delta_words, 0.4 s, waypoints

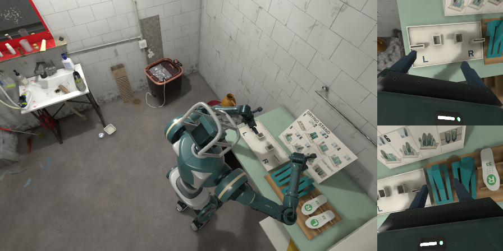R 678 1267 562, 43 88 20, 43 0 -90, 62. L 451 1260 855, 49 87 7, 13 0 -99, 110. Base. Camera 2292, 0 83 56, 100 0 0

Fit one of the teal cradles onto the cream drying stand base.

R right 17 down 51 away 17 L right 0
